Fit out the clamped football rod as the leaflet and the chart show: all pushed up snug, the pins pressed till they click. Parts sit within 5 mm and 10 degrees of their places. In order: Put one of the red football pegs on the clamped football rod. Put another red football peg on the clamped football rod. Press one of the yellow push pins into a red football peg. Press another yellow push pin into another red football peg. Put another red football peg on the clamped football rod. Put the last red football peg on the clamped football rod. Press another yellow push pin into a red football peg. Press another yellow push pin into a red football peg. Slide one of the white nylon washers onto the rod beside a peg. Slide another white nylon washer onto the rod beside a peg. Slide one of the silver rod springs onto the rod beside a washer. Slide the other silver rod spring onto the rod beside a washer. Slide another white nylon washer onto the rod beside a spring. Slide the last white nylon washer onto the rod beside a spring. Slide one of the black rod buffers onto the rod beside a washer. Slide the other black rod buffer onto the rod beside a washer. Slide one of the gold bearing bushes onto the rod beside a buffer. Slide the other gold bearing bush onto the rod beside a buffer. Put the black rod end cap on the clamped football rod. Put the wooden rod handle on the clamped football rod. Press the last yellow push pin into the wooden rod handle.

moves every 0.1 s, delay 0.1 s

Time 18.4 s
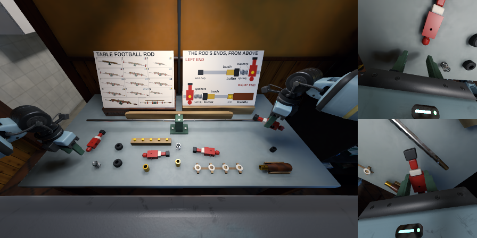C546 R605604343500600499571501570033e632543271 L385623315500600500599500487049e354555245 E500546

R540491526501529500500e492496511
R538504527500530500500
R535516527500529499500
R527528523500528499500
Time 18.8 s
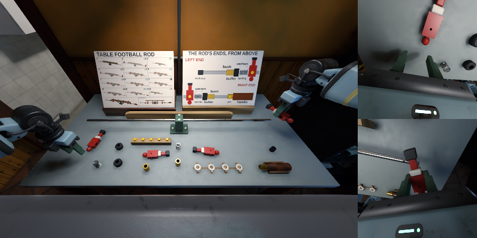C546 R621605355499600499595501532033e627544278 L385623316500600500599500487049e354555246 E500546

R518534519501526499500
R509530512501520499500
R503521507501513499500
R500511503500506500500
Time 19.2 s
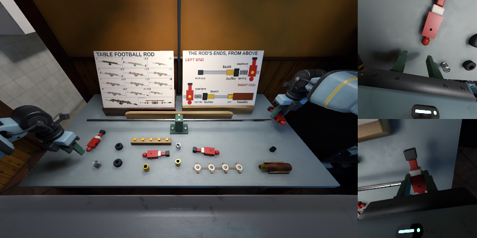C546 R626617361500600500600500501033e621549284 L385623316500600500599500487049e354555246 E500546

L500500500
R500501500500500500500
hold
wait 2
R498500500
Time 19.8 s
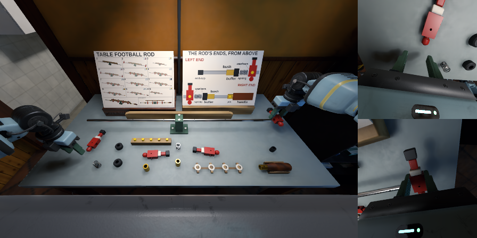C546 R626618361500600500600500499033e621550285 L385623316500600500599500487049e354555246 E500546

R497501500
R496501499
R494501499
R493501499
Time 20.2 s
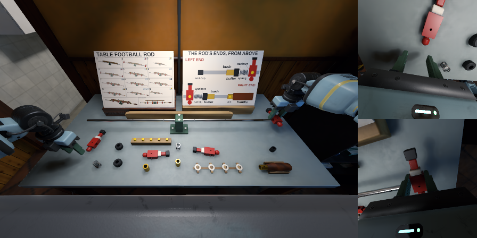C546 R625619361500600500600500499033e621550284 L385623316500600500599500487049e354555246 E500546

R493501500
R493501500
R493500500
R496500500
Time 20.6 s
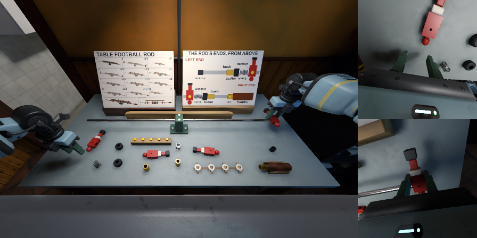C546 R621619360500600500600500500033e621550284 L385623316500600500599500487049e354555246 E500546

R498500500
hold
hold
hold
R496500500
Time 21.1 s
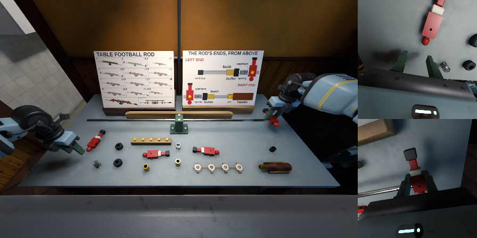C546 R621619360500600500600500499033e621550284 L385623316500600500599500487049e354555246 E500546

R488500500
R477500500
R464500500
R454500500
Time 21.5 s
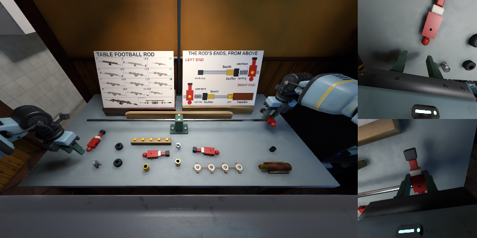C546 R614619361500600500600500499033e621549285 L385623316500600500599500487049e354555246 E500546

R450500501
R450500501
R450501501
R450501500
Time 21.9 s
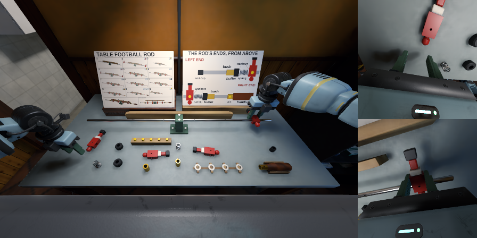C546 R592619361501600500600499499033e616549289 L385623316500600500599500487049e355555246 E500546

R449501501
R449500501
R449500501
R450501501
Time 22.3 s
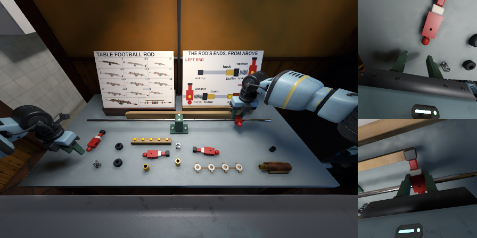C546 R569619361500600500600500499033e607550296 L385623316500600500599500487049e354555246 E500546

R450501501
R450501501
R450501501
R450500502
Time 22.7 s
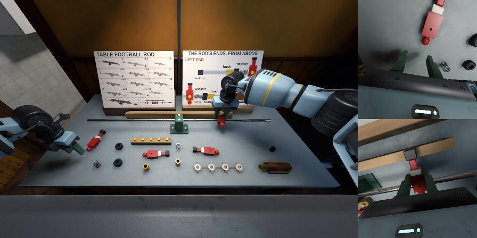C546 R547619361500600500600500499033e595551303 L385623316500600500599500487049e354555246 E500546

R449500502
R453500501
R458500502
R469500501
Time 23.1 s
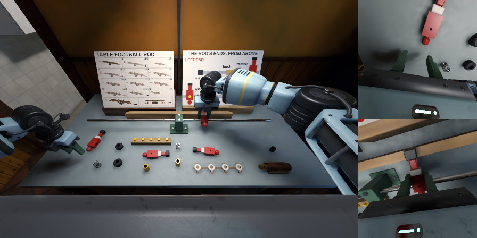C546 R526619360500600500600500499033e579551308 L385623316500600500599500487049e355555246 E500546

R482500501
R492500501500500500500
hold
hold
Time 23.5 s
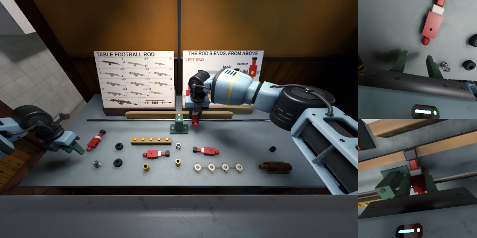C546 R519619360500600500600500499033e575552308 L385623316500600500599500487049e354555246 E500546

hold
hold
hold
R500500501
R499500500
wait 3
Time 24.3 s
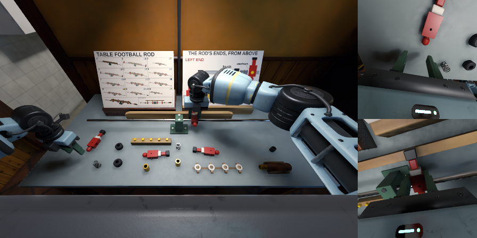C546 R518619360500600500600500499033e575552308 L385623316500600500599500487049e354555246 E500546

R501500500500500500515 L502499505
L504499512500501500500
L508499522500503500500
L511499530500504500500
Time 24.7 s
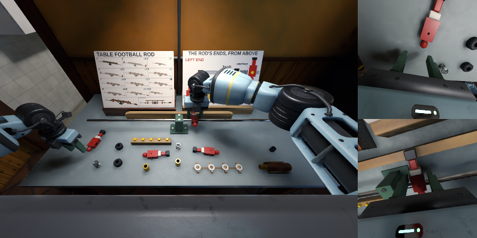C546 R518619360500600500600500499048e575552308 L387623321500600500599500485049e356558251 E500546

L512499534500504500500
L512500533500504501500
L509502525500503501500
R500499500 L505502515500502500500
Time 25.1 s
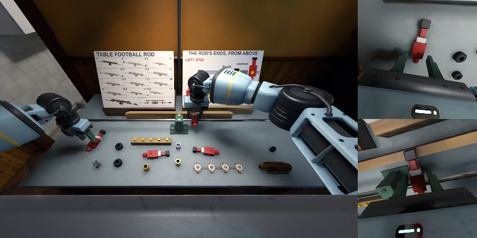C546 R518619360500600500600500499048e575552308 L392623334500600500598500479049e362563263 E500546

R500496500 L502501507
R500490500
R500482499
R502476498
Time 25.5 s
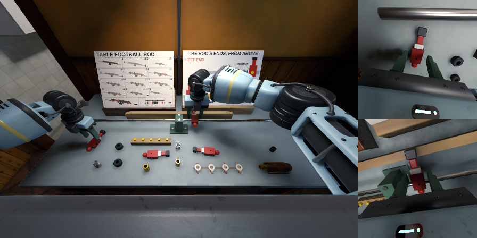C546 R519614360500600500600500499048e575549308 L392623336500600500598500478049e363564265 E500546

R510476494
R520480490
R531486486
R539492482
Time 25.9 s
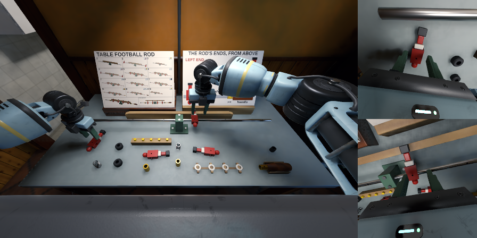C546 R527605356500600500600500499048e586545306 L392624336500600500598500478049e363564265 E500546

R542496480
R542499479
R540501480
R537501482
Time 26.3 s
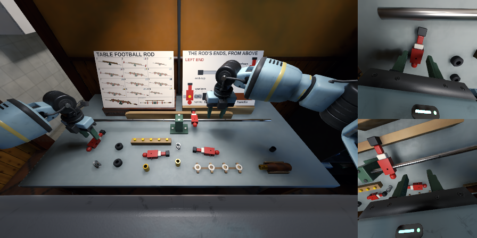C546 R545604348500600501600500499048e605544297 L392624336500600500598500478049e363564265 E500546

R527502487499500500500
R517502492
R508502496
hold
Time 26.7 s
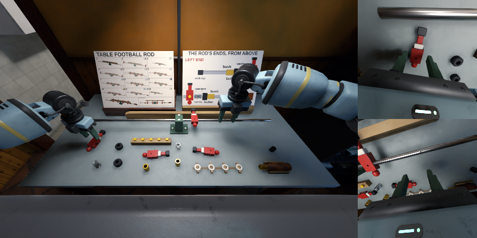C546 R554605343500600500600500499048e612545292 L392624336500600500598500478049e363564265 E500546

R500500500
hold
hold
L500503500
L500506501500499500500
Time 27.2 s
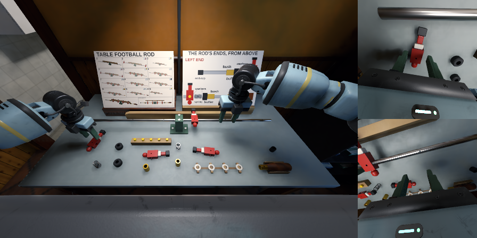C546 R554605343500600500600500499048e612545292 L392624336500600500598500478049e363564265 E500546

L500511501500498500500
L500515501500498500500
L500517500
L500516500
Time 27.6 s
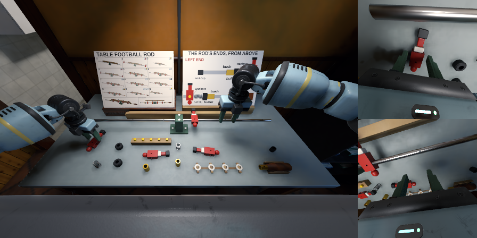C546 R554605343500600500600500499048e612545292 L392630336500600499598500480049e364566265 E500546

L500512500
L500508500
hold
hold
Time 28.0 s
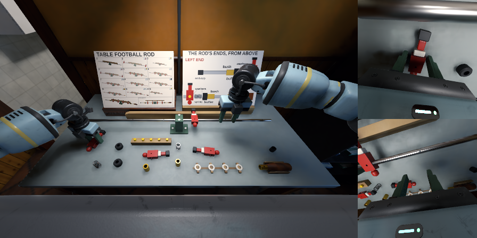C546 R554605343500600500600500499048e612545292 L392634336500600499598500480049e364568266 E500546

L500500500500499500460
L500500500500499500460
L500500500500500500460
L500500500500500500465
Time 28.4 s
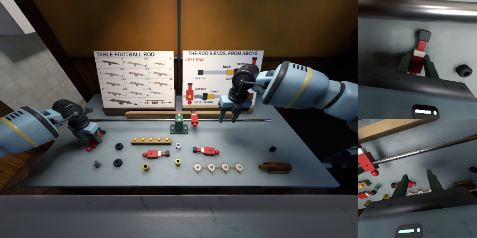C546 R554605343500600500600500499048e612545292 L392634337500600500598500481033e364568266 E500546

hold
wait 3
L499497500
L495493501
L484488505500498500500
